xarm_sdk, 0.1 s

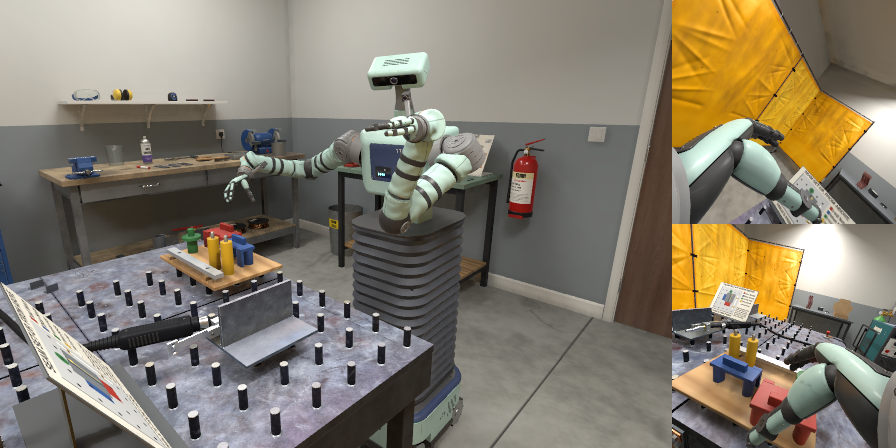R 392 -474 980, 19 55 -81, 98 -6 18, 81, tips 13 -10 103, 18 89 104, 3 90 105. L 532 257 1267, 88 -46 -8, -47 -88 -5, 81, tips 13 10 103, 18 -89 104, 3 -89 105. Base. Camera 1248 791 1313, -71 -65 -28, -68 74 -1
right.set_servo_cartesian([392.0, -473.6, 980.0, 167.2, -33.8, 93.6])
right.set_gripper_position(850)
right.move_thumb(12.7, -10.4, 103.3)
right.move_index(17.8, 89.0, 104.3)
right.move_middle(3.4, 89.7, 105.3)
left.set_servo_cartesian([531.8, 257.1, 1266.7, -149.6, -84.5, -58.2])
left.set_gripper_position(850)
left.move_thumb(12.7, 10.3, 103.3)
left.move_index(17.8, -89.0, 104.3)
left.move_middle(3.4, -89.5, 105.3)
base.move(0.0, 0.0, 0.0)

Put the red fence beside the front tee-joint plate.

right.set_servo_cartesian([392.3, -472.7, 980.3, 167.2, -33.6, 93.6])
right.move_thumb(12.6, -10.3, 103.3)
right.move_middle(3.4, 89.6, 105.3)
left.set_servo_cartesian([532.1, 257.9, 1266.3, -150.0, -84.5, -57.8])
left.move_thumb(12.7, 10.2, 103.3)
base.move(6.4, -27.4, 2.4)
